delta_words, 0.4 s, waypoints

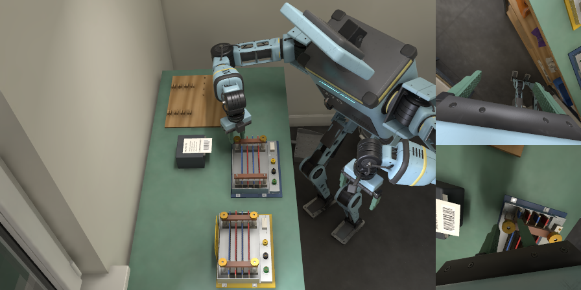R -20 1354 1193, 0 100 1, 89 0 46, 38. L 365 1244 828, 0 100 1, -65 0 76, 110. Base. Camera 1445, -5 76 65, 100 7 0

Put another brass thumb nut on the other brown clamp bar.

R up 25 away 10 ccw 1 L left 1 near 1 tipaway 0 B500500500
